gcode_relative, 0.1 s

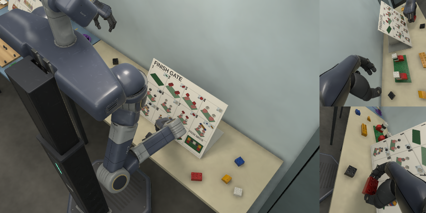R 246 -205 71, -2 -2 -100, 45 89 -3, 41, tips 15 18 124, 23 74 125, 6 75 125, -10 42 57, -22 41 52. L 405 319 311, 0 0 -100, -50 87 0, 42, tips 15 -18 125, 24 -75 125, 6 -75 125, -10 -41 66, -21 -39 59. Base. Camera -324 -727 1328, 44 41 -80, 68 -74 -1

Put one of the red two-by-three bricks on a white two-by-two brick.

T1 G91 G1 X5.0 Y22.7 Z5.7 A-0.2 B0.6 C1.6 S26.7
T2 G91 G1 X0.0 Y0.0 Z0.0 A0.0 B0.0 C0.0 S42.2
